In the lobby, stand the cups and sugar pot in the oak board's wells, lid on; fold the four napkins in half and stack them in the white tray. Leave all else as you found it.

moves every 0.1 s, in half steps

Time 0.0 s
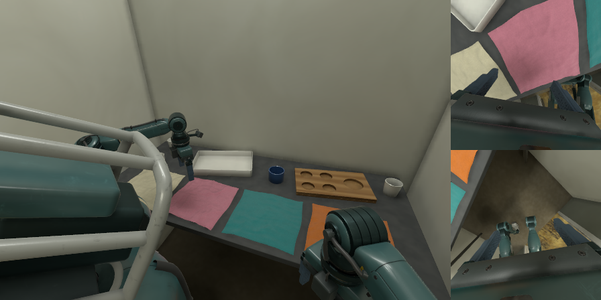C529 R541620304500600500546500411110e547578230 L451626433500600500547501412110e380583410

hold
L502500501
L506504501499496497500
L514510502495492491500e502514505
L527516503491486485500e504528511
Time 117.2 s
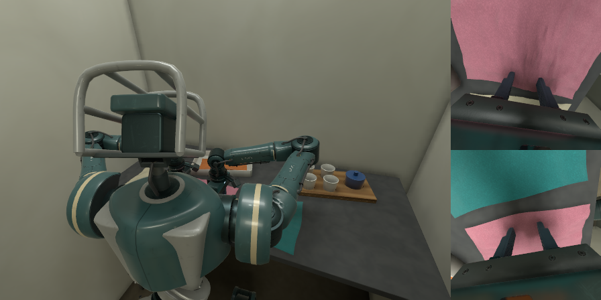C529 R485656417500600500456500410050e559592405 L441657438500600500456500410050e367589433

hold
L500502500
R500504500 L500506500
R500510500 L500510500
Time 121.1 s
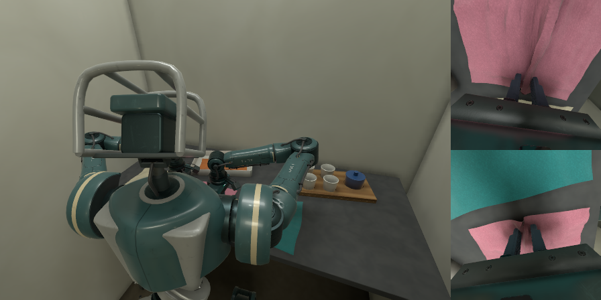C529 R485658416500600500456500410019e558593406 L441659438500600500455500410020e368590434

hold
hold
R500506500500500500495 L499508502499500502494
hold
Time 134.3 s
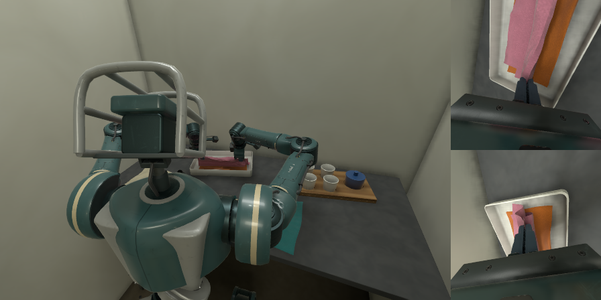C529 R510644484506591541488542410002e558593406 L461645491505591541488542410002e389584440

R505462533 L505462533
R504462535 L504464535
R504464537 L504464537503500499500
R504468537 L506466537e520488500
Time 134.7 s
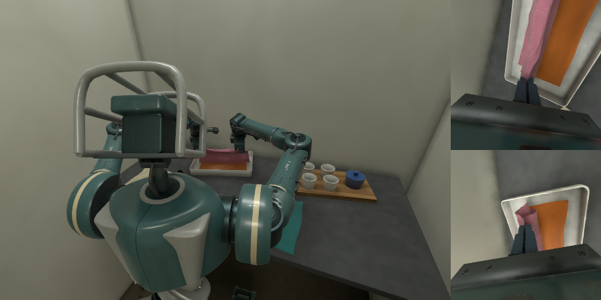C529 R511636492505591541488542410002e553591409 L462637498505591542488542410002e392582440

R505468539 L505468539e524486500
R506468537 L505468539e528490501
R506468537 L504468537e527498503
R505466533 L506464531e526494500
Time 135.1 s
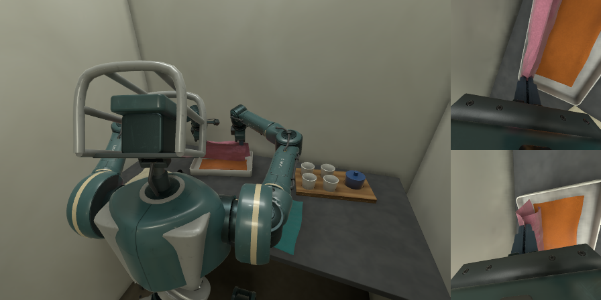C529 R512629500505591541488542410002e546589412 L463630506506591542488542410002e398580440

R502462525 L504462526
R501456512 L503456514500500500500
R502454501498502499500 L501454503497500501500
R501454492496502500500 L501452494495502502500
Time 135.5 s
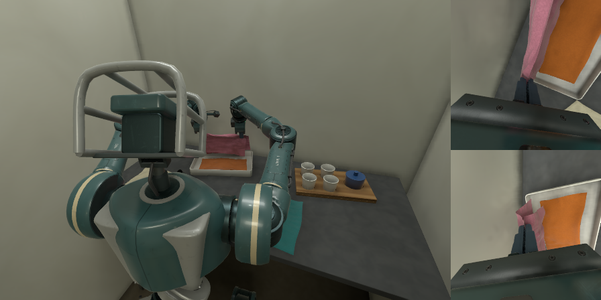C529 R513621502505591541488542410002e542585413 L463622509505591541488542410002e402578439

R501458487494502499500 L500458489493502501500
R502468490494502499500 L501470492
R501482494496502500500 L502480496497500501500
L501492498
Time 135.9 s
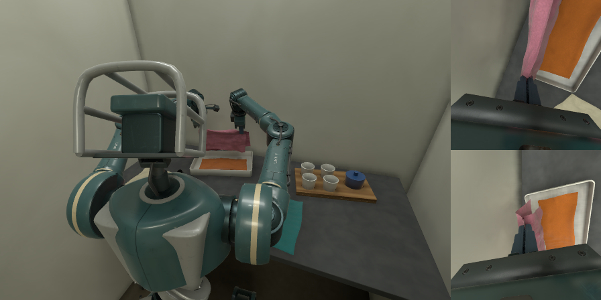C529 R513614500506593537487538408002e539581413 L463615507505593537487538408002e404575438

R501498498
hold
hold
hold
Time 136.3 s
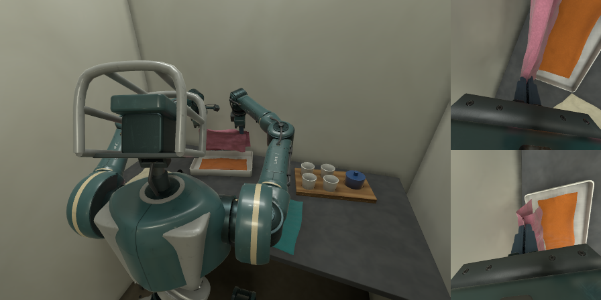C529 R513614499506593537487538408002e539581413 L464615507505593537487538408002e404575438

B497502498
B489508490
L498498499 B477516480
B466524472
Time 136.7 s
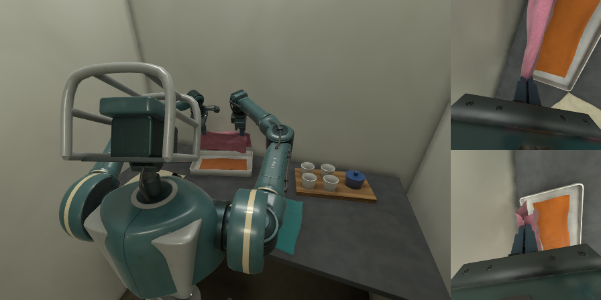C529 R513614492507593537483537409002e537581407 L464615501506593537483537409002e403575436

B461529468
B462528468
B469523473
L502502501498502499500 B480514483
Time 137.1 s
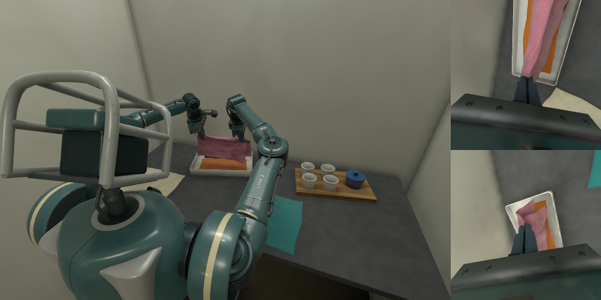C529 R512614474510593536475538411002e528581386 L464615488510593537475538411002e397575428

hold
hold
hold
hold
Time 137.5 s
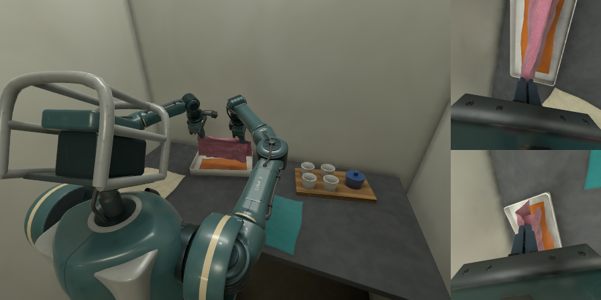C529 R512614474510593536475538411002e527581384 L464615487510593536474537411002e396575427

hold
hold
hold
hold
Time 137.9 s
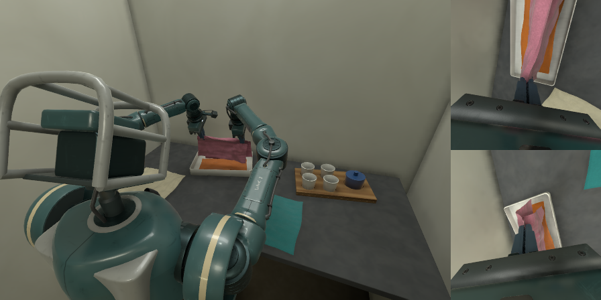C529 R512614474510593536475538411002e527581384 L464615487510593536474537411002e396575427

R495500491500502500500 L497500492
R489500480 L492500483500502500500
R481500463499504502500 L483500469499504502500
R475500448497506501500 L475502457497506501500
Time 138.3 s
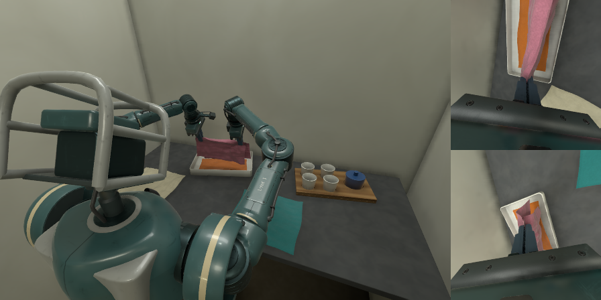C529 R509614468511593536473537411002e531581382 L462615482510593536473537411002e392575427

R468502438497508501500 L472502449497506501500
R465502435497508501500 L471502446497508501500
R465500435497506501500 L469502445496508500500e448492495
R467502435497506501500 L471504446496506500500e451490492
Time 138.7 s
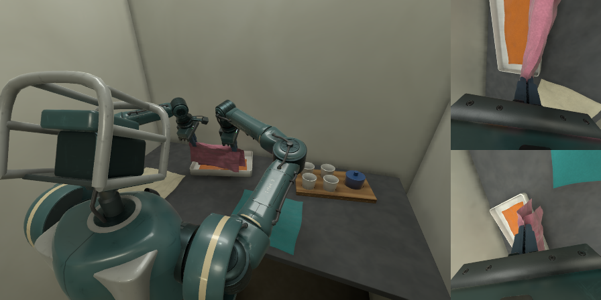C529 R502614454513593534468536412002e537579377 L455616471512594533468535412002e380573427

R470506439497506501500 L473508451497506501500
R475510448497506501500 L477512457497506501500
R481518463497506501500 L483520469497504501500
R488526477 L491526481
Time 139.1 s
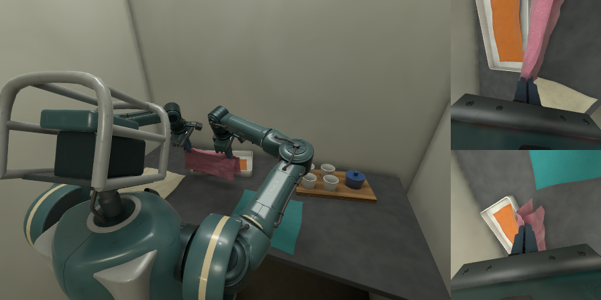C529 R497618444514594532464535413002e541578374 L451619463513594532465534413002e372573426

R494532484 L495534487500504500500
R495534487499502502500 L496534489
R494534489 L495534491
R496534489 L497532492
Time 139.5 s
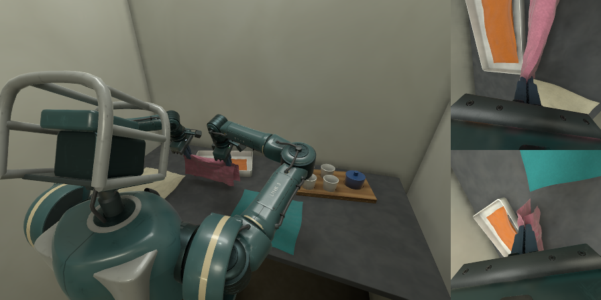C529 R496625442513594531463534413002e542581374 L450626461514594532464534413002e370576426

R498532490 L497532492
R497530488 L496530489e494504499
R494526484 L494528484
R491524481 L492524479
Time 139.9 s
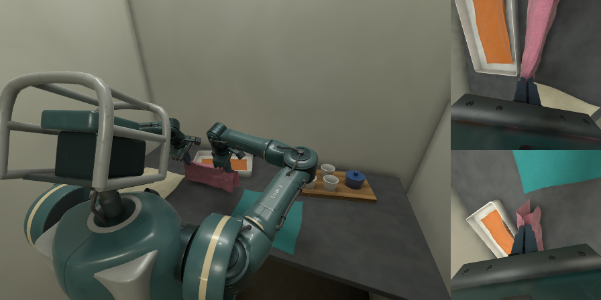C529 R495631439513594531463534413002e544584374 L449632458514594532464535414002e369578427

R489522476 L489522476
R490522474 L489522476
R489520476 L489520476
R489520476 L489520476
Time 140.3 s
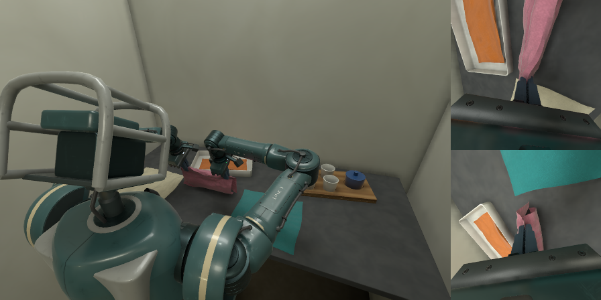C529 R492636434513594531463534413002e545586373 L447637453514594532464535414002e366580426

R489520476 L489520476
R491520476 L491522476
R491522476 L491522476
R491522476e503500497 L491522476
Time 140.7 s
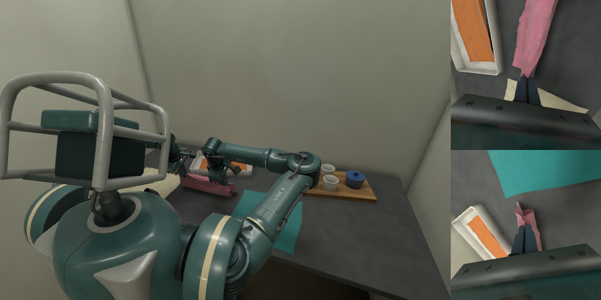C529 R490640429513594531463534413002e546587372 L445641448514594532464535414002e363581426

R491524476 L490522478
R490522478 L491524476
R490524478 L490524478
R490524478 L490524478
